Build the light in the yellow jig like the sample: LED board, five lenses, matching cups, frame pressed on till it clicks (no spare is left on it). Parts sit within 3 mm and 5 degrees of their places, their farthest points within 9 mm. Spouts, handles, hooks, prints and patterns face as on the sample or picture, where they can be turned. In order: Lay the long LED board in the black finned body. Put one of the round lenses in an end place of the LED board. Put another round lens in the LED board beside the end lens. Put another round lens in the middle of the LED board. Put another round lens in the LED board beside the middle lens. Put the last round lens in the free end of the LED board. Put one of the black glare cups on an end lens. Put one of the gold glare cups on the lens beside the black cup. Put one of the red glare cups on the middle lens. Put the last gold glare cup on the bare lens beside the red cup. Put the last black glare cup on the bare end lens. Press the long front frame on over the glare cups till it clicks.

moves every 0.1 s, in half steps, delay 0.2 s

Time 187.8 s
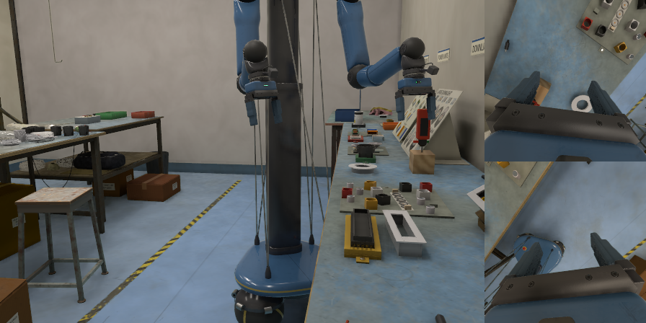C511 R517534583514597481422499438094e504501670 L640534591503598479401500488094e616498678

hold
B501498500
B504493500
B508486500
B512479500
B516472500
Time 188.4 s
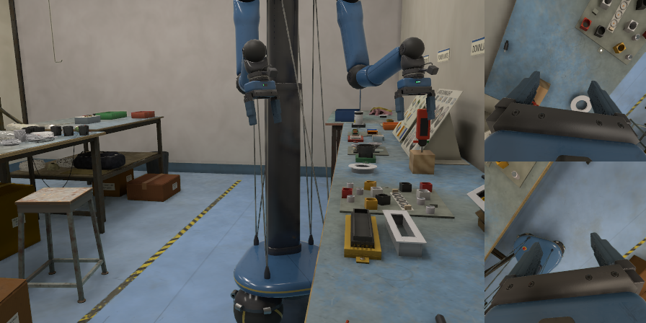C511 R515533581514597481422499438094e502501668 L638534590502598478401500488094e614498675

B520466500
L496500496 B523461500
B525456500
B528452500
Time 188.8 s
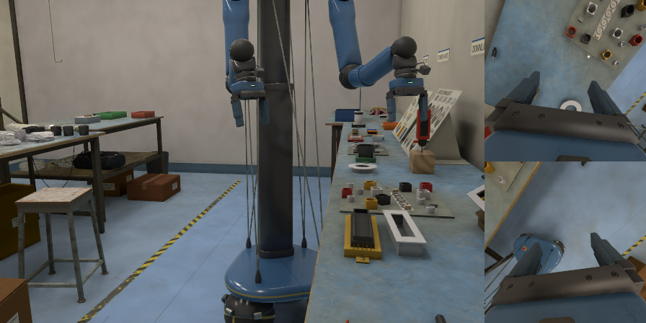C511 R502534569514597481421499438094e489501656 L625534577503598479401500488094e602498664

B530448500
B532445500
B533442499
B534441499
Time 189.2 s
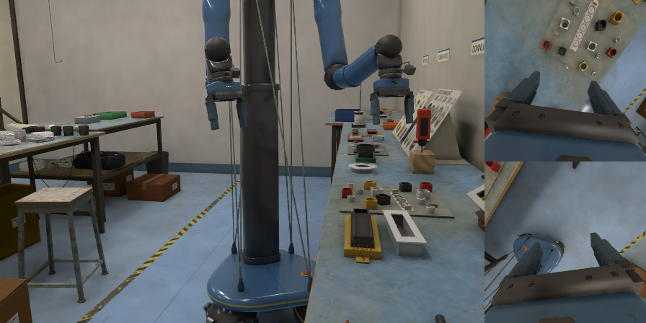C511 R480533548514597481421499438094e470501638 L603534557503598479401500488094e582498646

B534440500
B534441500
B534442500
B533444500
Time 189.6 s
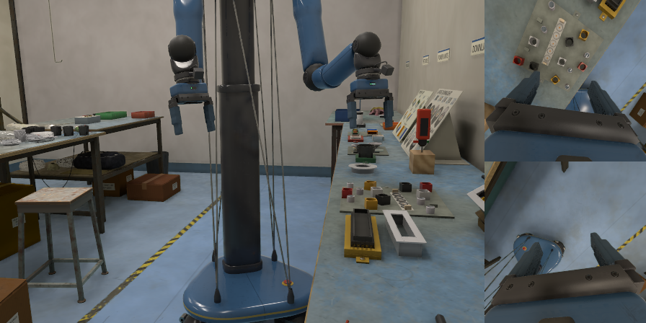C511 R459534529514597481421499438094e447501617 L583534538503598479401500488094e559498624

B531446500
B529449500
R500498502 B527453500
B525457499
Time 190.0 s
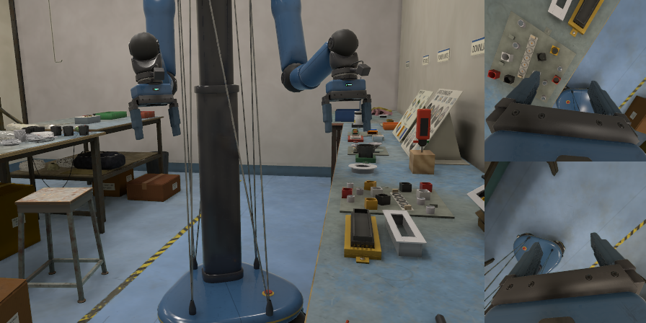C511 R437534508514597481421500438094e427501597 L560534516503598479401500488094e539498605

B521463499
B518469500
B515475501
B511481500
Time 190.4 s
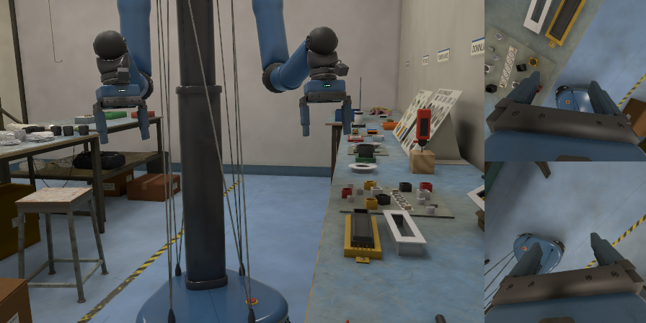C511 R424534496514597481421500438094e412501584 L547534504503598479401501489094e524498591

B507488500
B503494500
hold
hold
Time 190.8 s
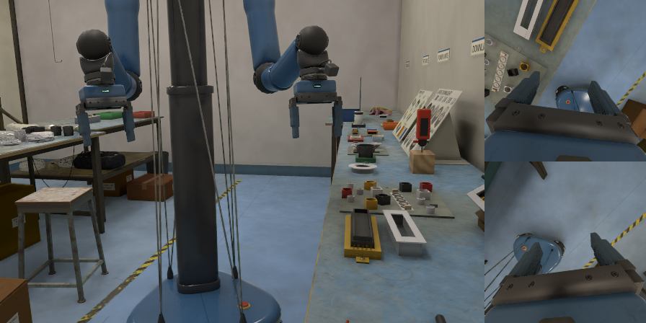C511 R419534492514597481421500438094e407501579 L543534500503598479401500489094e519498587

hold
hold
hold
L512500501500502502460
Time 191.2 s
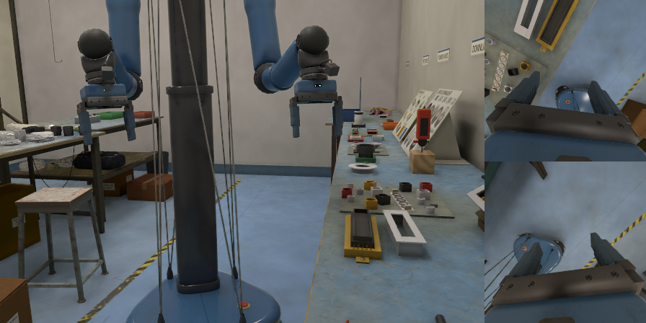C511 R420533493514597481421499438094e407501579 L543534500503598479401500489094e519498587

L529502507498504504460
L550504515496508504460
L567504521495510507500
L577502524491510507500
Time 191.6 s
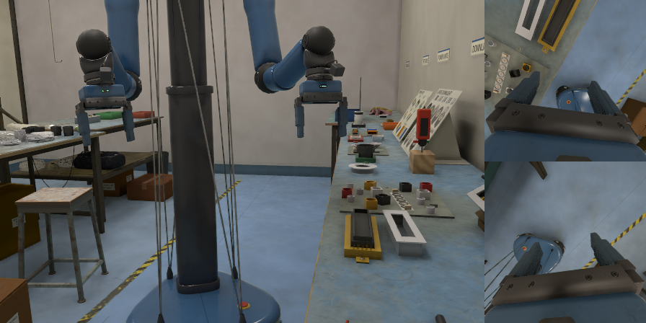C511 R419534492514597481421499438094e407501579 L549534502499597477400498492093e522497587

L583500527489512507460
L586500533486512505462
L586498537484510504500
L583496544484510502500
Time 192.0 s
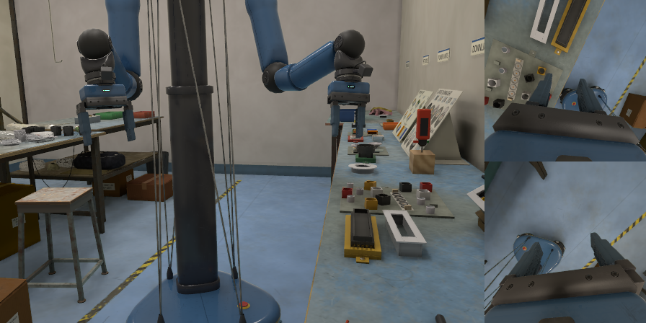C511 R420534492514597481421499438094e407501579 L568535508492595470400492501036e528497590

L581494546484510500500
L580494550482508500500
L578494552482508498500
L570492551483506496500
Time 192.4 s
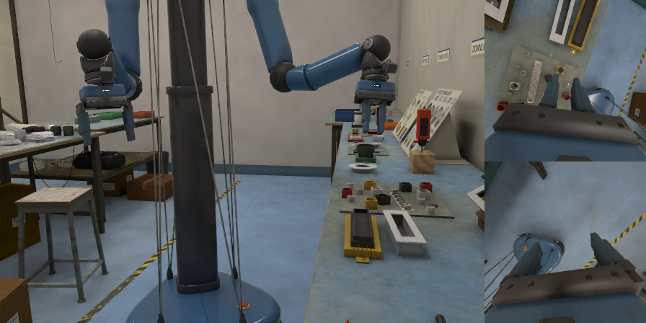C511 R419534492514597481421499438094e407501579 L586534518488590458401491510026e534497594

L559492546483504494500
L548492539487504493500
L538494532489502495500
L527496523492502497500
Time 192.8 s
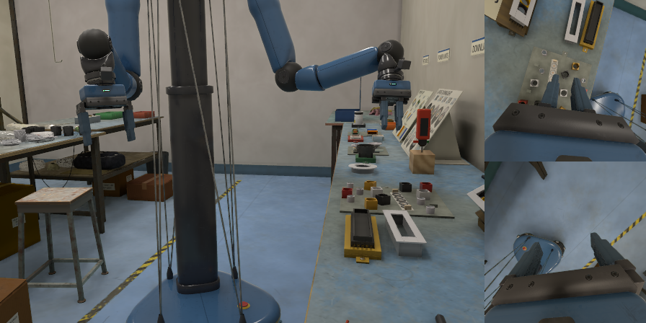C511 R419534492514597481421499438094e407501579 L600532529489585448401497515026e538497598

L518498518496502496500
L513496513498500498500
L509498507498500498500
hold
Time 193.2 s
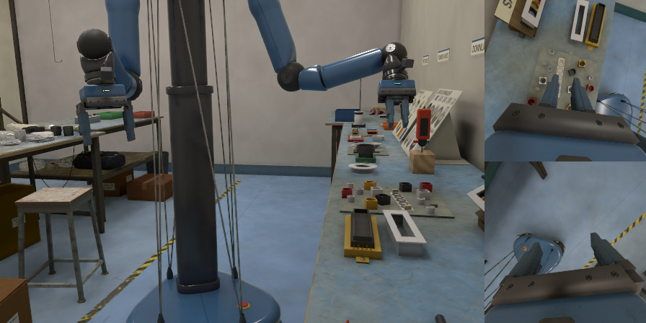C511 R419534492514597481421499438094e407501579 L605531533490582444401499516026e539497600

hold
hold
R500502500 L500502500
R500512500e500512500 L500512500e500512500
R500526500e500528500 L500524500e500528500
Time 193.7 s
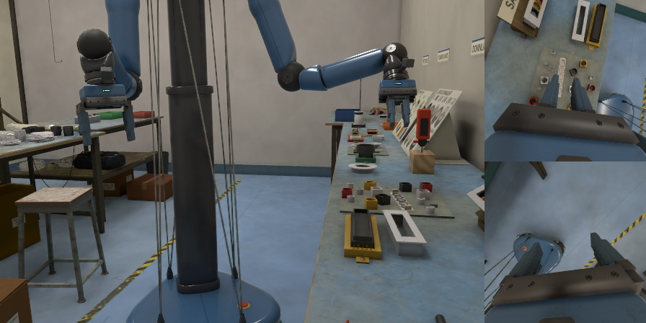C511 R419534492514597481421499438094e407501579 L605531533491582443401500516026e539497600

R500538500e500538500 L500536500e500538500
R500546500e500540502 L500546500e498540500
R500550500e500540504 L500550500e498540500
R500544500e500540502 L500544502e498540500
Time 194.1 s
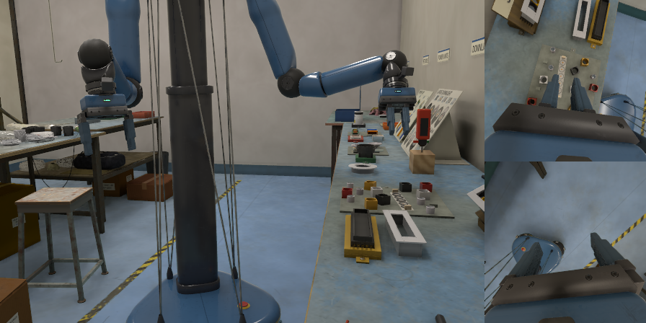C511 R419542492514597481421499438094e407509579 L605540533491582443401500516026e539504600

R500538500e500540500 L500538502e500540500
R500536500e500540500 L500538500e500540500
R500536500e500540500 L500538500e500540500
R500538500e500540500 L500538500e500540500
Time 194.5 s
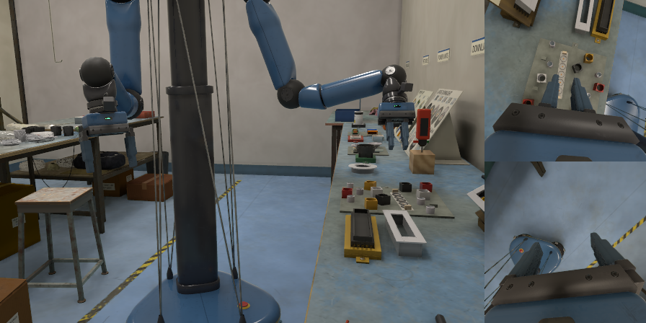C511 R420552492514597481421499438094e407518580 L605549533491582443401500516026e539513600

R500540500e500540500 L500538500e500540500
R500540500e500540500 L500538500e500540500
R500538502e500540500 L500538500e500540500
R498538502e500540500 L500538500e500540500
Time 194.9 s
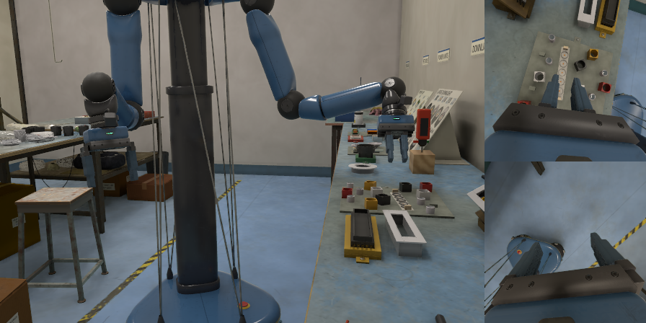C511 R420561492514597481421499438094e407527580 L605558533491582443401500516026e539522600

R498534500e500540498 L500534500e500540500
R500522500e500536496 L500522500e502536500
L500508500
hold
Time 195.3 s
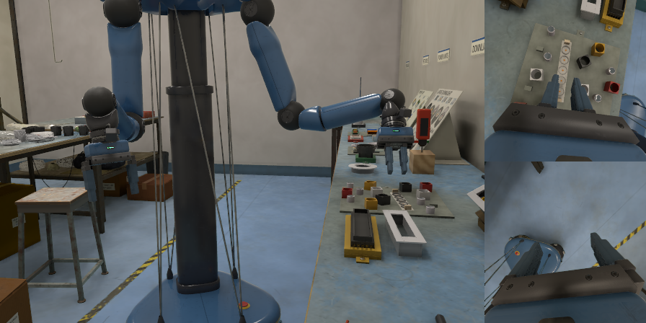C511 R419568492514597481421499438094e407535579 L605565533491582443401500516026e539531600

hold
hold
hold
L503504514
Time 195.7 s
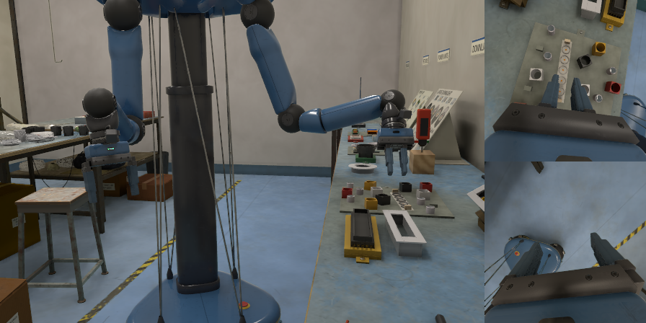C511 R419568492514597481421499438094e407536579 L605565533491582443401500516026e539531600

L507510525
L509524531500498500500
L509538531
L504542520
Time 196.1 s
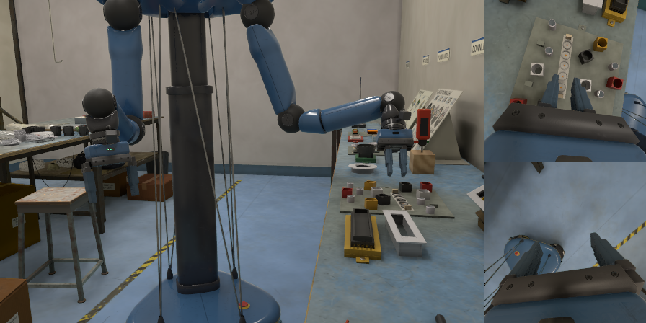C511 R419568492514597481421499438094e407536579 L606568538491582443401500516026e539531602

L501538508
L500528502
L500518500500498500500
L500512500
